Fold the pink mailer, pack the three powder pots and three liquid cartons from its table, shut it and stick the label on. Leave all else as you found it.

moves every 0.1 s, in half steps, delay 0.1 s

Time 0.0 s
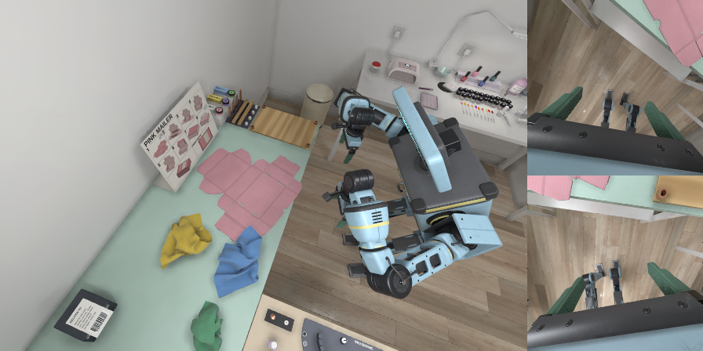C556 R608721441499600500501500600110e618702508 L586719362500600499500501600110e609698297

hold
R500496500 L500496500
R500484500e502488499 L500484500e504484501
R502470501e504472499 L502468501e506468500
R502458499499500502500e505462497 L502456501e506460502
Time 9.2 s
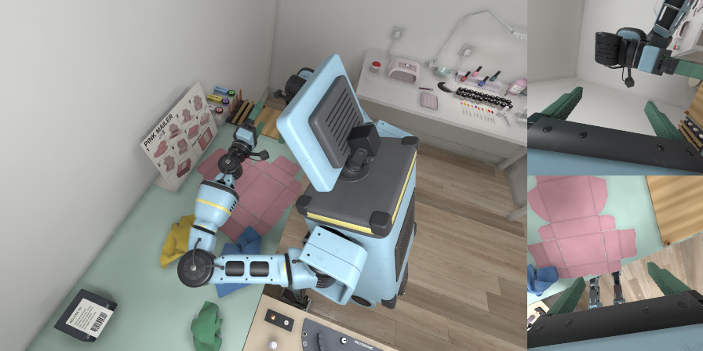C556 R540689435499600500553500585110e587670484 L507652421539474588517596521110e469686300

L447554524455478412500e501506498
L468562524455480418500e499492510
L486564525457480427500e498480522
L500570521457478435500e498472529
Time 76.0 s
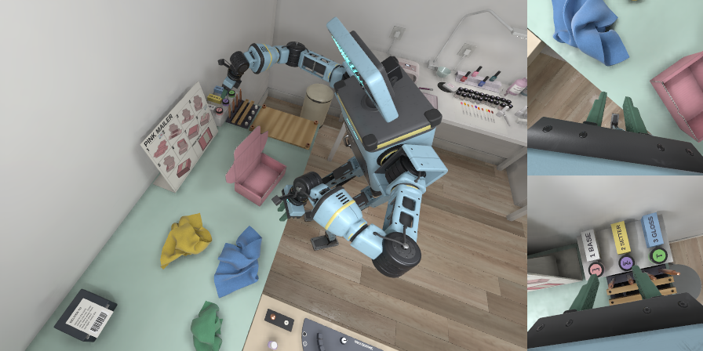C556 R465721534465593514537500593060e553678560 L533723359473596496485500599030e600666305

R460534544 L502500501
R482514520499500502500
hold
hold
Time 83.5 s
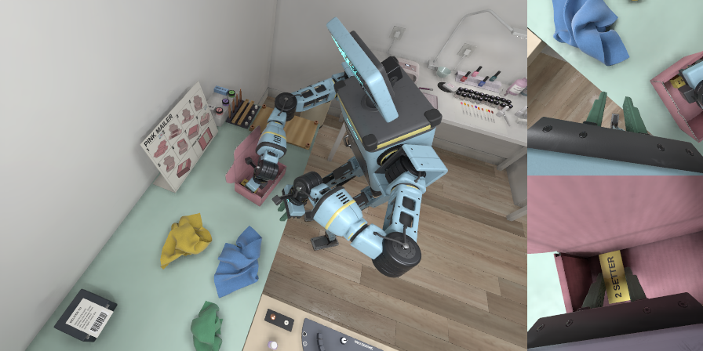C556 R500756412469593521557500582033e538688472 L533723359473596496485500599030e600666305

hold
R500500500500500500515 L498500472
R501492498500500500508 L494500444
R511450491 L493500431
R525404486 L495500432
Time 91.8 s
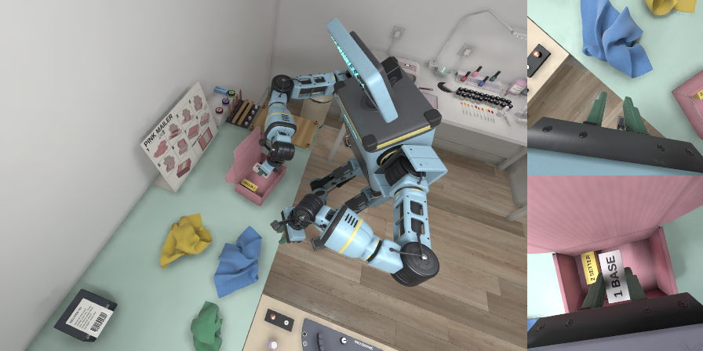C556 R514737421470593522557499582033e533676485 L531724337473596496485500599030e612669300

hold
hold
hold
R497530503
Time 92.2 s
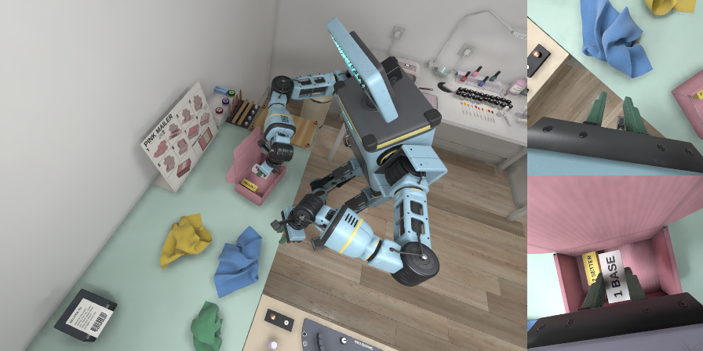C556 R513738421469593521557500582033e533677485 L531723337473596496485500599030e612669300

R494560507
R488570511
R484564512e502528507
R486550511
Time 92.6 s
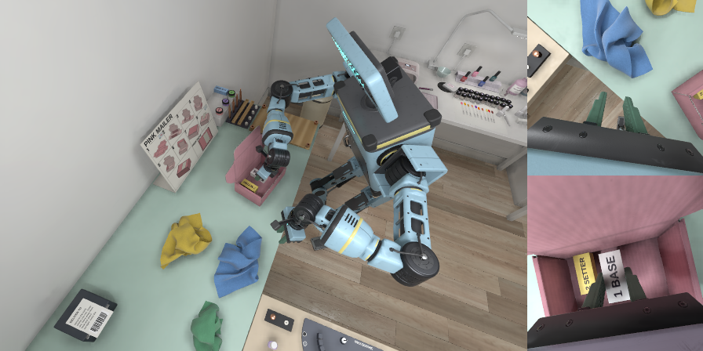C556 R511750423470593522557499582033e533683485 L531723337473596496485500599030e612669300

R490534507
R495518503
hold
hold
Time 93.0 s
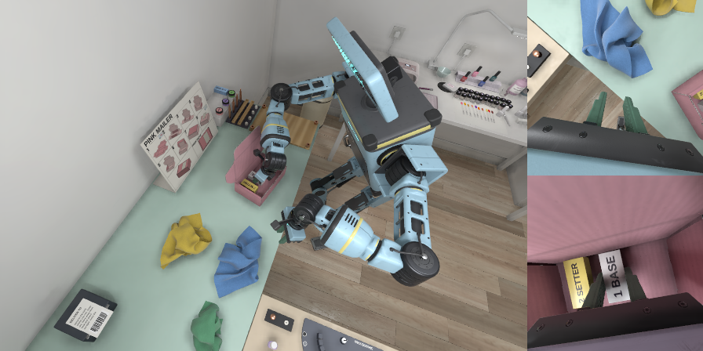C556 R509756424469593521557500582033e534686485 L531723337473596496485500599030e612669300

R500502500500500500514
R500502500500500500508
hold
hold
R502490499
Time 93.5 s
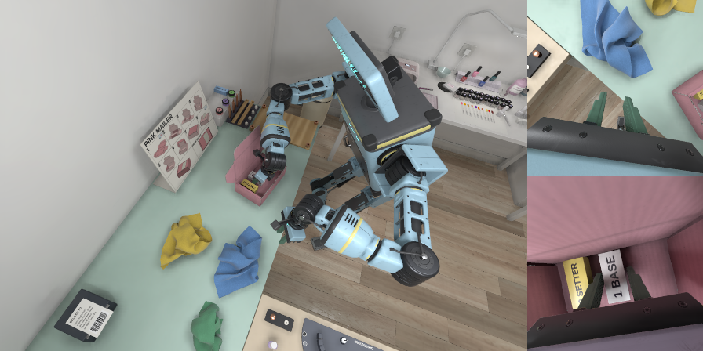C556 R509756424469593521557500582041e534686486 L531723337473596496485500599030e612669300

R513446491
R523400486e496444501
R535382496e495434511
R544394515499500498500e494442527
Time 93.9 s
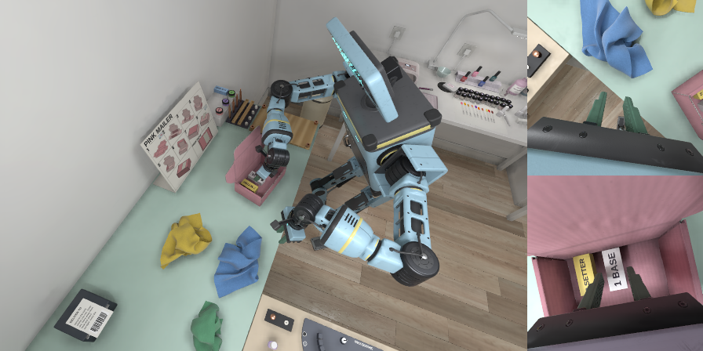C556 R512745422469593521557500582041e533680485 L531723337473596496485500599030e612669300

R553428555497500495500e491458566
R558460592496500493500
R562478610496500493500
R560484614495502490500
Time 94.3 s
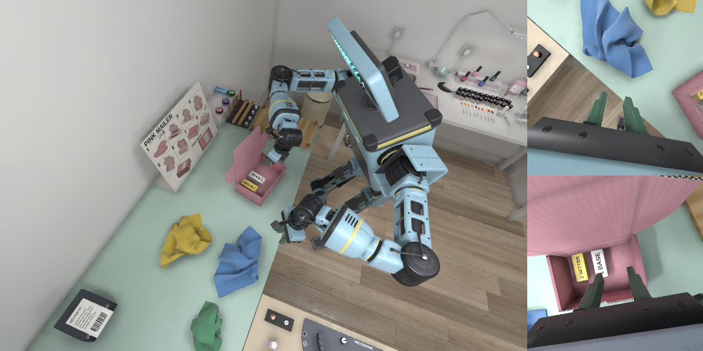C556 R523728433472594519556501583041e531671498 L531723337473596496485500599030e612669300

R551486617496500491500
R537486623498498493500e527492627
R511488626497498495500e542492633
R482490624499496496500e555496633
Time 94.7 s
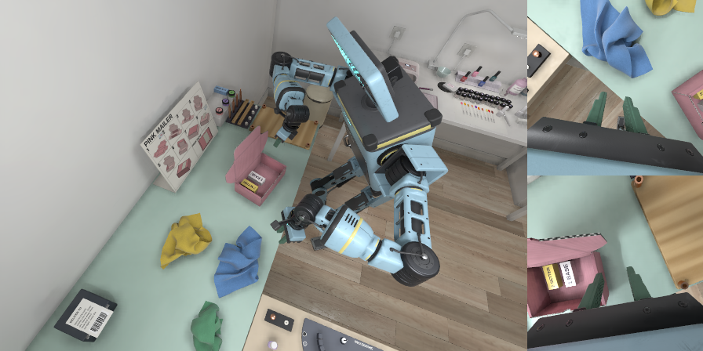C556 R534725458477596515556501583041e534670525 L531724337473596496485500599030e612669300

R455494618501494498500e563500619
R434496610504494501500e564500602
R422496604503494503500
R418496601503494503500
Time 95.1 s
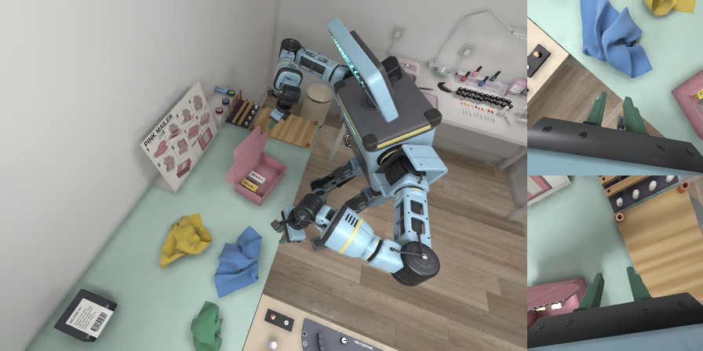C556 R526723484477596514552501585041e547670552 L531723337473596496485500599030e612669300

R418496601503494503500
R417494599503492505500
R417494599503492505500
R417496599503492505500e530500525
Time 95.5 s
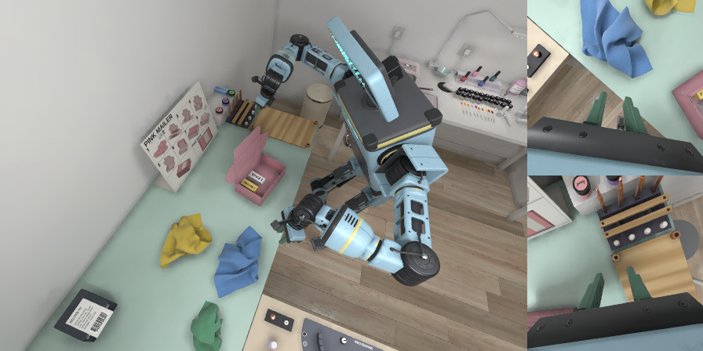C556 R507722505474595514548501588041e558672565 L531724337473596496485500599030e612668300

R415496598503492505500e520496516
R415494598503494505500
R417494599503494505500
R417496599503492505500
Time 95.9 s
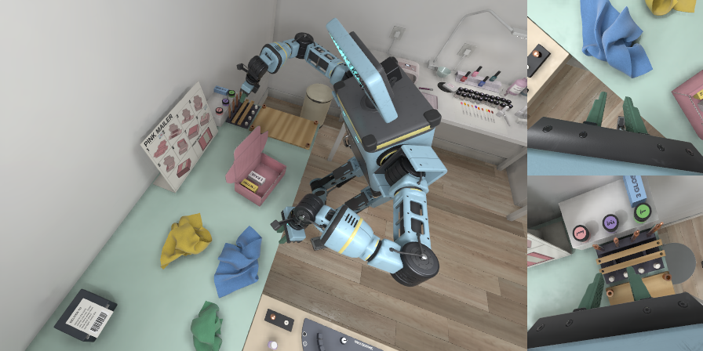C556 R489720527470594514543500590041e563672569 L531723337473596496485500599030e612669300

R417498599503492505500
R419504597503494505500e480498484
R431522594501496504500
R446538586501496502500
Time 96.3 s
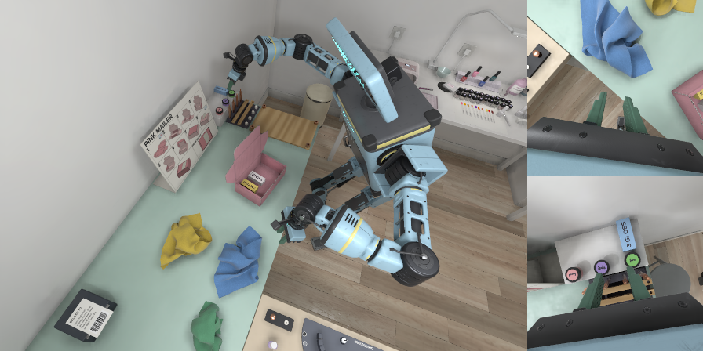C556 R471720549467593514538500592041e561672568 L532723337473596496485500599030e612668300

R469536556
R486512521
hold
R497500497
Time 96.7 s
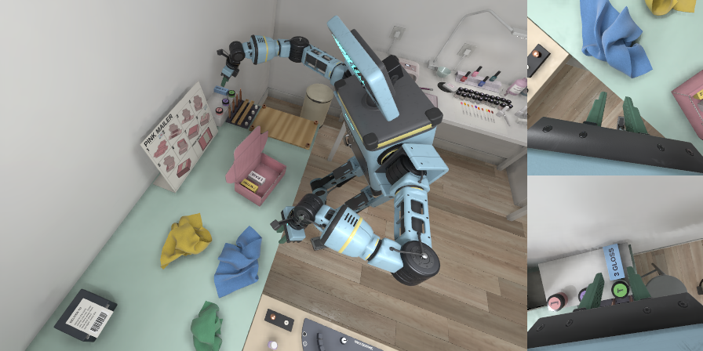C556 R464726562466593514536500593041e558674565 L531724337473596496485500599030e612668300

hold
hold
R492528500499500502513
R481554501
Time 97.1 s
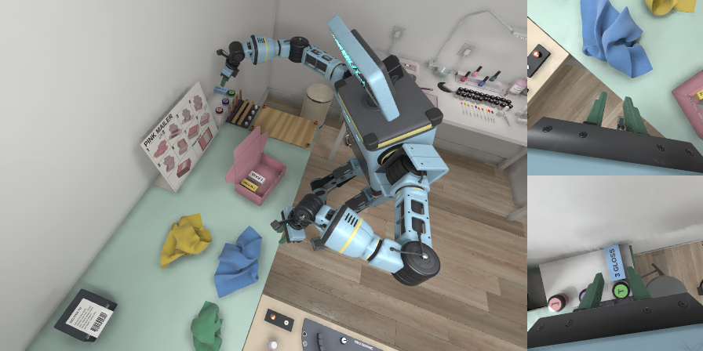C556 R463726562466593514536500593041e558675565 L531723337473596496485500599030e612668300

R477564506500498500500
R477558506
R484542504
R491524502500500500500
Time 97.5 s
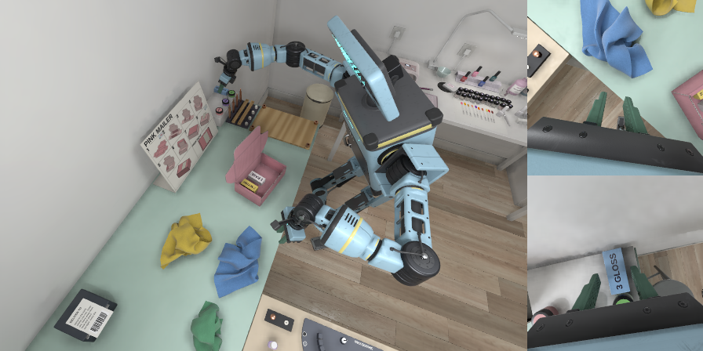C556 R459738563465593513536500593054e554680561 L531724337473596496485500599030e612668300

R496510501
R499504502
hold
hold
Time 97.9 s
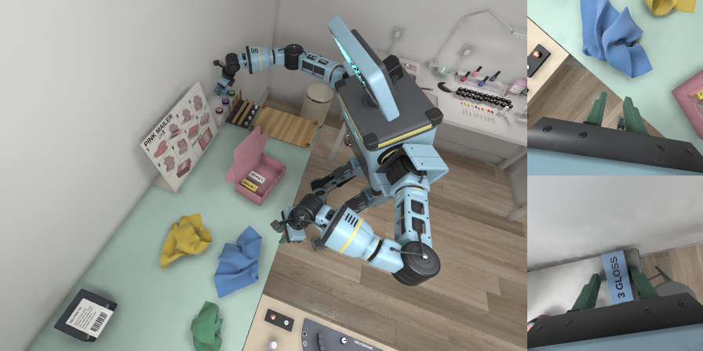C556 R457741563465593513536500593054e553681559 L531723337473596496485500599030e612668300

R500500500500500500475
hold
hold
hold
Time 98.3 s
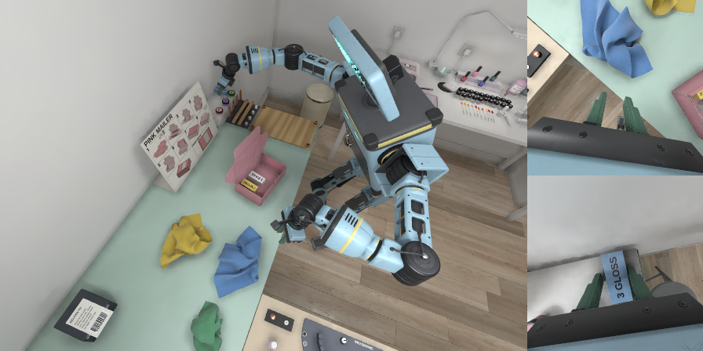C556 R458741564465593513536500593037e553681559 L531723337473596496485500599030e612668300

hold
hold
R500492500500500500495
R503456497
R507418490
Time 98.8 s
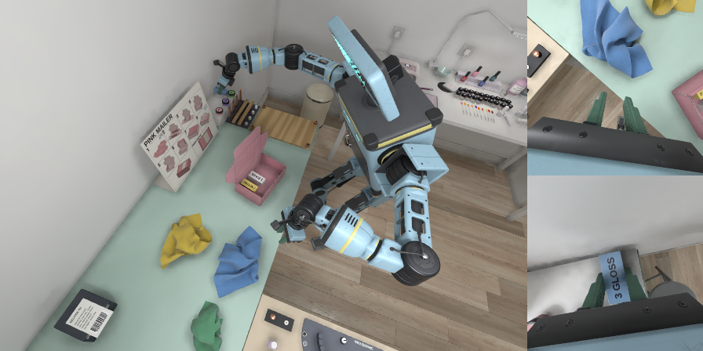C556 R458740563465593513536500593033e553681559 L531724337473596496485500599030e612668300

R529406465e524458526
R552418438e535462535
R570442418501504498500e536474533
R582468405499506496500
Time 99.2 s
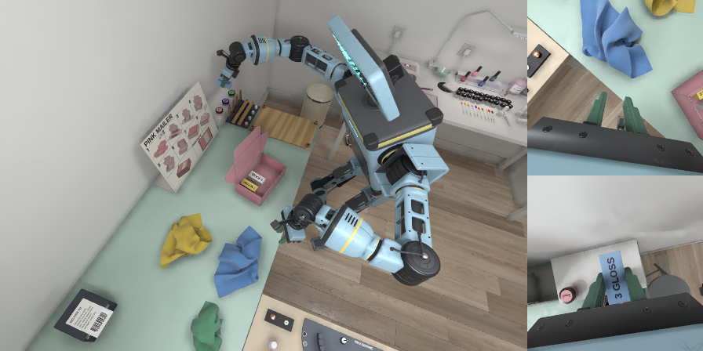C556 R466722554465593514536500593033e558673565 L532724337473596496485500599030e612668300

R584484399497506497500
R586504398497506495500
R586508398498508493500
R586508398498508493500e495496496
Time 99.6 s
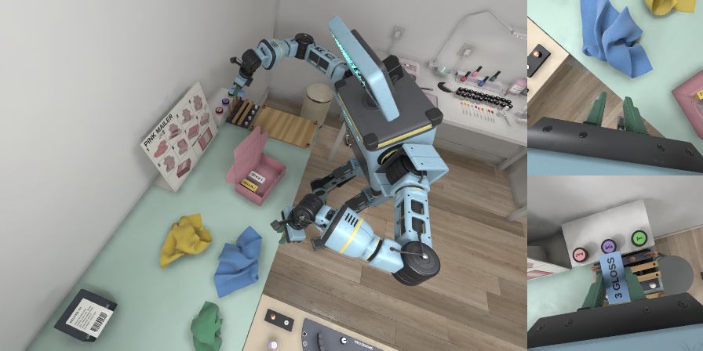C556 R484719532467593514540500591033e563672569 L531723337473596496485500599030e612668300

R587508396495508494500e485494487
R587508396495508494500e477498481
R587508396497508495500e467498471
R587508396497508495500e459500463
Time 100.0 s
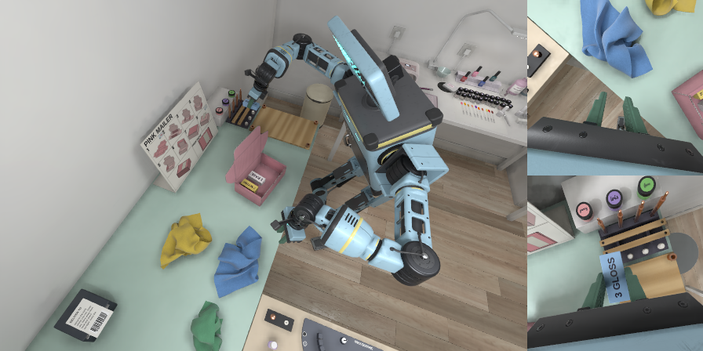C556 R503721510472595514546501589033e561672567 L531724337473596496485500599030e612668300

R587508396497508495500e451498452
R587510396498508493500e444500442
R587508394497508495500e438498426
R583510393497508495500e437500417
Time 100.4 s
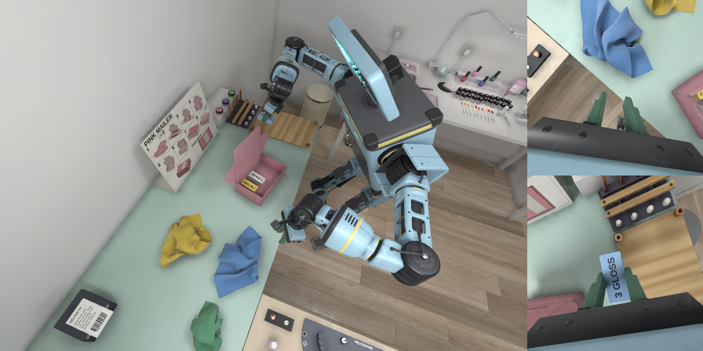C556 R522722488476596515551500586033e551671557 L531724337473596496485500599030e612668300

R568510389497506497500e436502398
R551514382499506498500e437506373
R521520377501506502500e446506359
R491522374505504506500e459484361
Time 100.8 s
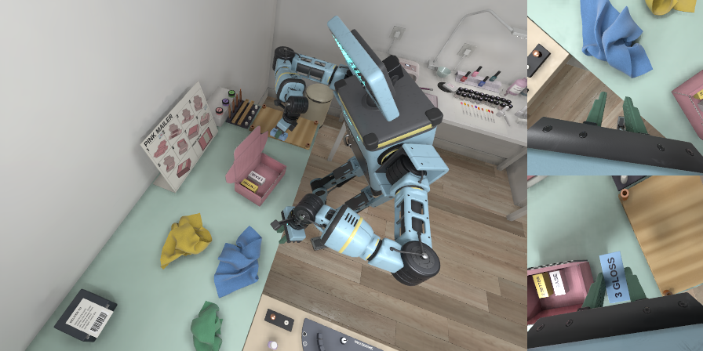C556 R535725463478596515556500583033e537672534 L531724337473596495485500599030e612668300

R465524377506500508500e475480365
R450528387505498510500e488498378
R448544416504498509500
R453554447502500507500
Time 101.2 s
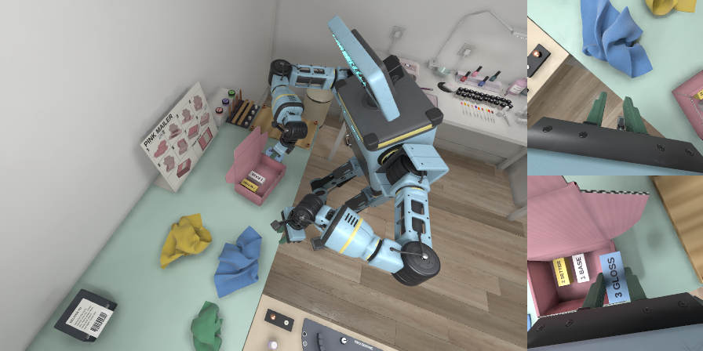C556 R527731438472594520557499582033e531670504 L531724337473596496485500599030e612668300

R470540475501500504500
R486516492
R494504498
hold
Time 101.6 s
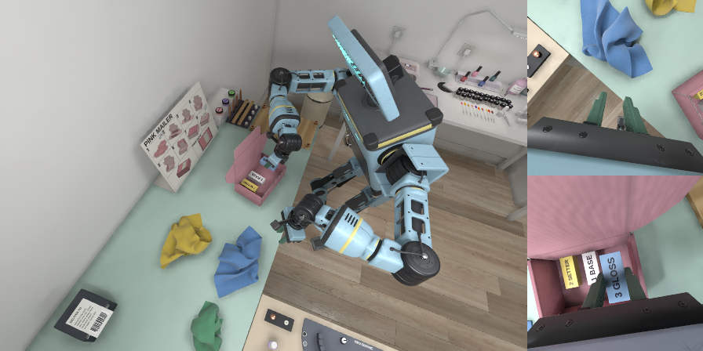C556 R522738433470593521557500582033e532675496 L531723337473596496485500599030e612668300

hold
hold
R491530508500498500500
R481558513
R478570517e501532511
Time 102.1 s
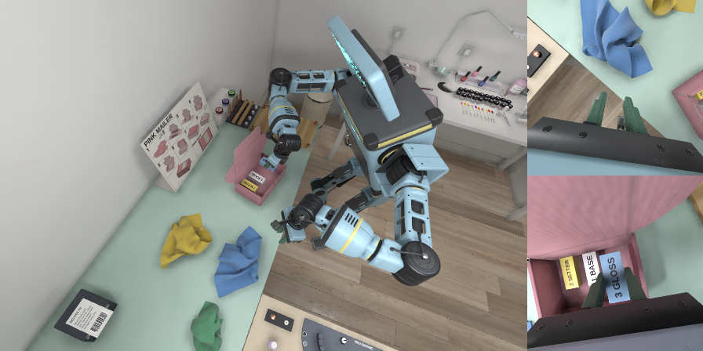C556 R521740433469593521556500583033e532676497 L531723337473596496485500599030e612668300

R481566513e502528507
R485552510
R490534507
R495518503
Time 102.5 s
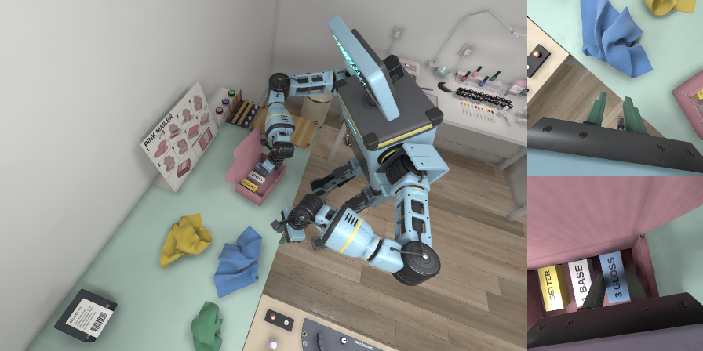C556 R517754436469593521556500583033e532683498 L531723337473596496485500599030e612668300

hold
hold
R499508502
R498500499
hold
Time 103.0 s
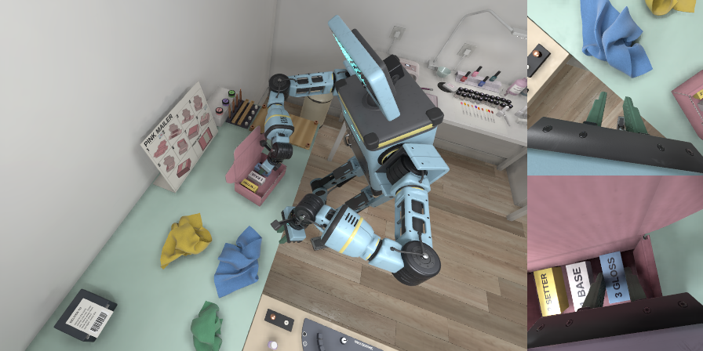C556 R516755437469593521556500583033e532684498 L532723337473596496485500599030e612668300

hold
hold
R500500500500500500514
R500500500500500500508
hold
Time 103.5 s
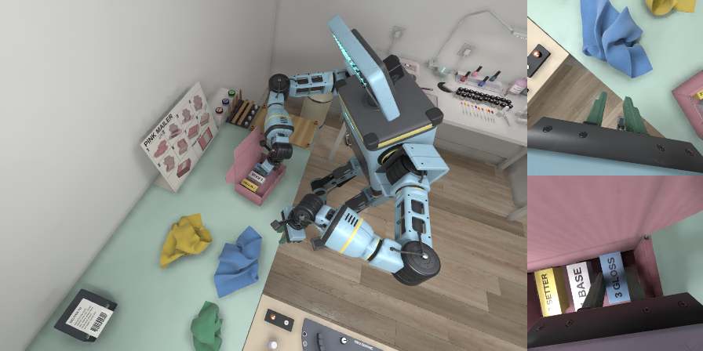C556 R516755437469593521556500583036e532684498 L531723337473596496485500599030e612668300

hold
R502498501
R510460495
R522412488
R533388493e496438505
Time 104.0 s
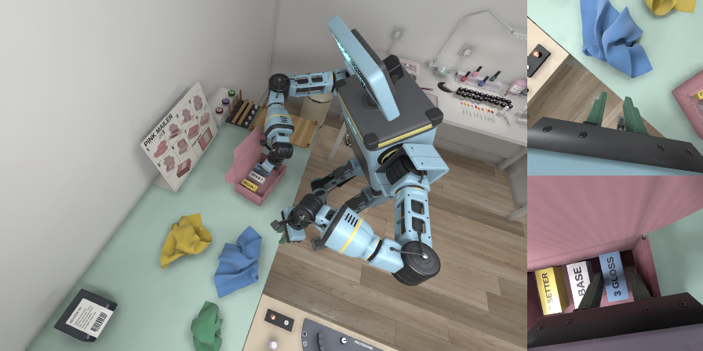C556 R517752436469593521556500583041e532682498 L531724337473596496485500599030e612668300

R543390510499500498500e498436514
R550418548497500495500
R558452586496500491500
R557472611495500490500
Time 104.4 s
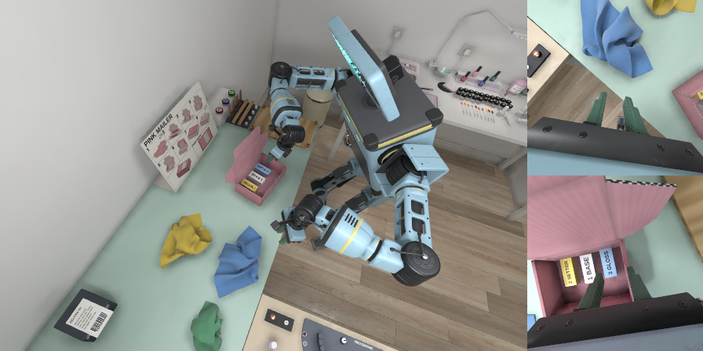C556 R526730439470594519556501583041e531671504 L532724336473596496485500599030e612668300

R551480619495500490500e524490630
R523482619495498490500e539490637
R486484619496494491500e554496641
R448490608498492493500e560498622
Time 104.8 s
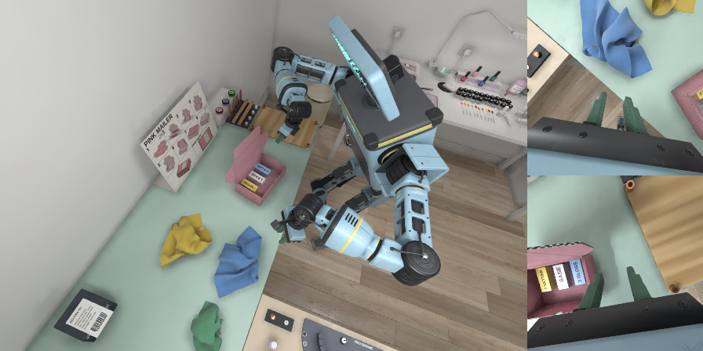C556 R536725464476596514555501584041e536668531 L531723337473596496485500599030e612668300

R415492590499492498500
R398494576502490499500
R392494570502490499500
R387494567502490501500
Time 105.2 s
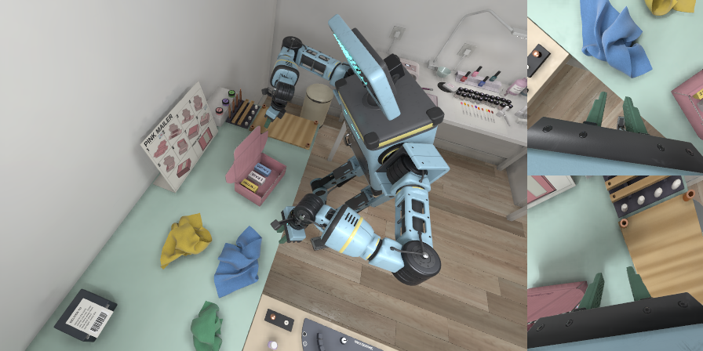C556 R520722484479597512549500587041e547668552 L531723337473596496485500599030e612667300

R387494567501490502500
R389494567499490502500e505498506
R389496565499490502500e495496494
R387498565501490502500e489498486
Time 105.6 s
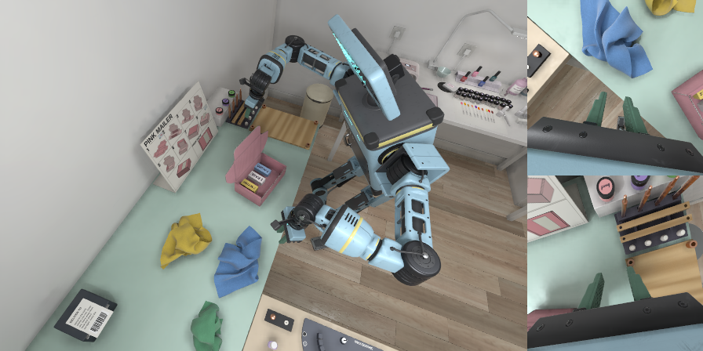C556 R495721499478597510542500591041e550669556 L531723337473596496485500599030e612668300

R387500565501490502500
R394518563500492500500
R405536560
R436532542501498502500
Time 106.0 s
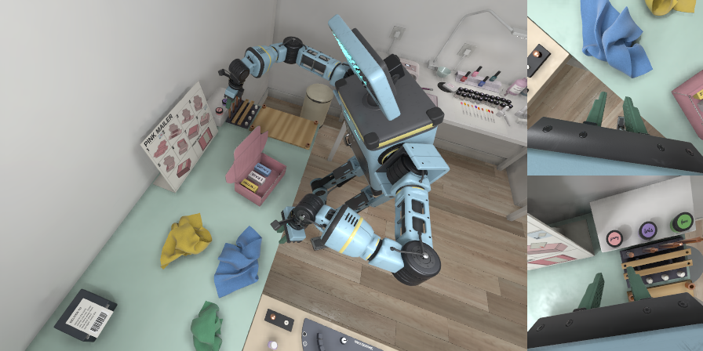C556 R471721513477597509536500593041e547670552 L531723337473596496485500599030e612667300

R470514516
R491502502
hold
hold
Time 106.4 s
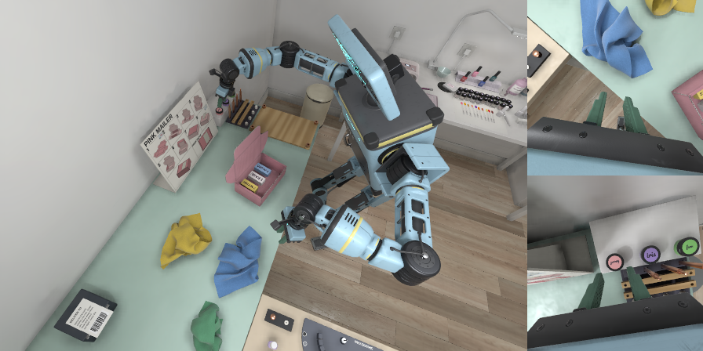C556 R463725519476597509535500594041e544672548 L531723337473596496485500599030e612667300

hold
hold
R493530502500500500520
R488558507
R486570506
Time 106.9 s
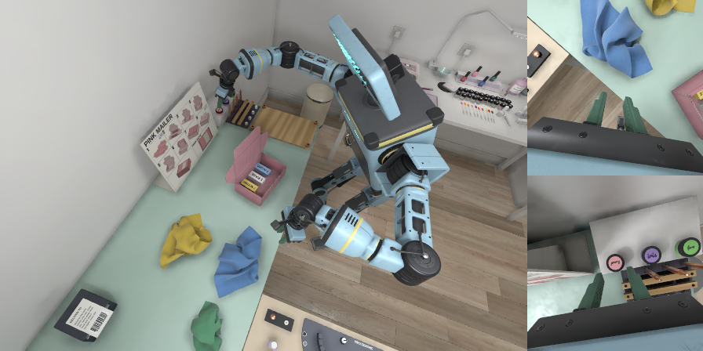C556 R462728519476597509535500594047e544673548 L532723337473596496485500599030e612667300

R484562506e492522485
R488544505
R493524502
R498510499
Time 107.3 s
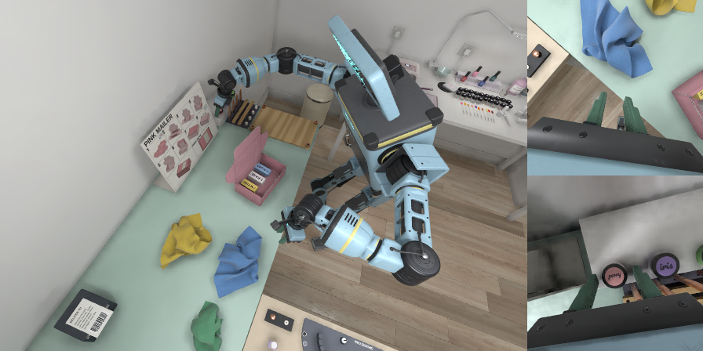C556 R459741521476597509535500594061e542679545 L531724337473596496485500599030e612668300

hold
hold
R500504500500500500475
hold
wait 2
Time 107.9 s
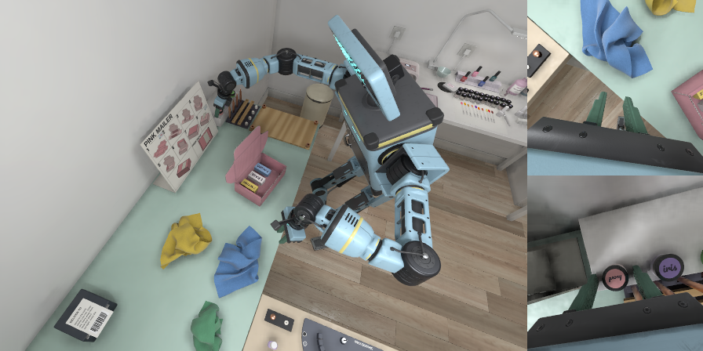C556 R458742521475596509535500594061e542679544 L532723337473596496485500599030e612668300

hold
hold
R503496505
R503460503
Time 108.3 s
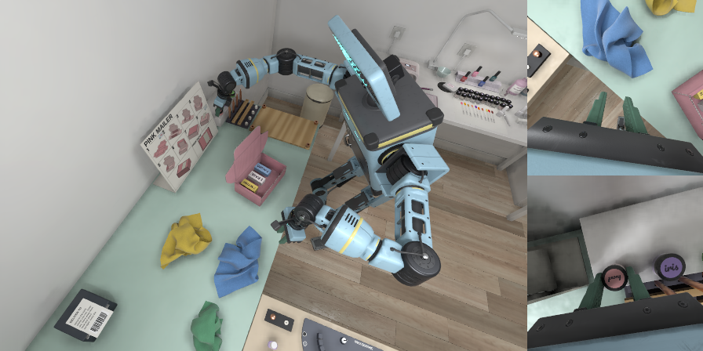C556 R459742520475597509535500594040e542679544 L531724337473596496485500599030e612668300

R510418495500500500496
R539404474
R571416456e526458539
R594442444501504498500e527468537
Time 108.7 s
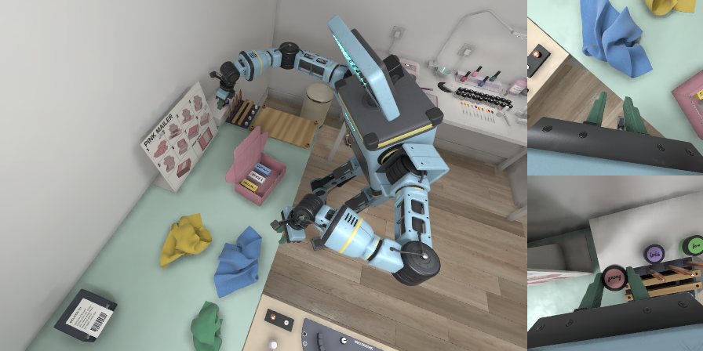C556 R465726517475596509535500594040e544674548 L531723337473596496485500599030e612668300

R607468435501508498500e526480533
R612490431501510498500e520492525
R614500431499510498500e514496517
R616506432499510498500e503498503
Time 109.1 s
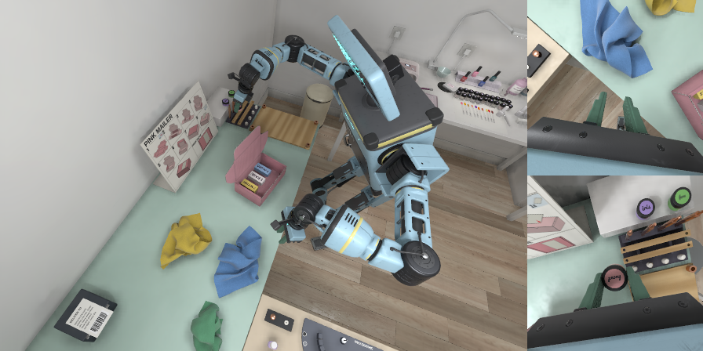C556 R488720503476596511540500592040e550669555 L531724337473596496485500599030e612668300

R616508430499510498500e497500497
R616510430499510498500e488498484
R615508429499512498500
R613506427499512498500
